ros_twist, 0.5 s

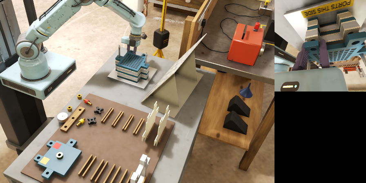R 516 318 105, 1 -19 -98, 100 -1 1, 27. Base. Camera 1027 -869 962, -28 69 -66, 91 40 4

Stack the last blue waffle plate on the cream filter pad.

twist: {linear: {x: 0.000, y: -0.002, z: -0.002}, angular: {x: 0.02, y: 0.01, z: 0.00}}
gripper: {position: 0.043}
cmd_vel: {linear: {x: 0.000, y: 0.000}, angular: {z: 0.000}}
